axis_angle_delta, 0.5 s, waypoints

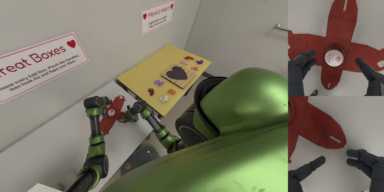R 388 -72 805, 3 13 -99, -24 -96 -14, 46, tips 0 -32 130, 12 31 131, -12 31 131. L 554 33 841, -2 2 -100, 73 -68 -2, 98, tips 0 58 145, 12 -58 147, -12 -56 146. Base. Camera 94 -37 1570, 49 -29 -82, -51 -86 0

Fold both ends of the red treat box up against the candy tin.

right position: 0.1 0.0 0.0; gripper: 4.6; thumb: 0.0 0.0 0.0; index: 0.0 0.0 0.0; middle: 0.0 0.0 0.0
left position: 7.7 4.7 0.6; rotation: -0.12 0.02 -0.99 29.6; gripper: 5.4; thumb: 0.0 -2.4 -1.4; index: 0.0 2.2 -1.1; middle: 0.0 2.5 -1.6
base: 0.0 0.0 0.0
